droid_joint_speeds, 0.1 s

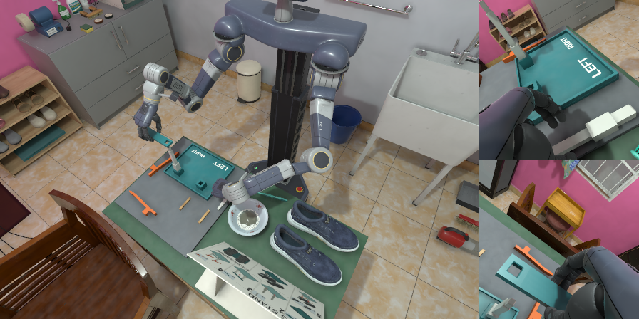R joints 35 48 -26 103 25 -108 8, 524 -289 282, 0 0 -100, 100 -4 0, 27, tips 15 25 124, 23 67 125, 6 67 125, -10 43 56, -22 42 51. L joints 18 57 -71 53 92 -77 -64, 490 21 59, -22 2 -97, 6 100 0, 41, tips 15 -19 124, 24 -75 125, 6 -74 125, -10 -40 66, -22 -39 60. Torso joints 681. Base. Camera 908 411 1039, -48 -36 -80, -55 84 -5

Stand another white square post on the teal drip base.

[0.00, 0.00, 0.00, 0.01, 0.00, 0.00, 0.00, 0.87, 0.000, 0.000, 0.000, 0.000, 0.000, 0.000, 0.000, 0.000, 0.000, 0.000, 0.000, 0.000, 0.000, 0.000, 0.000, -0.06, -0.11, 0.01, -0.18, -0.04, 0.09, -0.18, 0.65, 0.001, -0.021, 0.001, 0.000, 0.027, 0.000, 0.000, 0.036, 0.000, 0.000, 0.000, 0.000, 0.000, 0.000, 0.000, 0.000, 0.000, 0.000, 0.00]
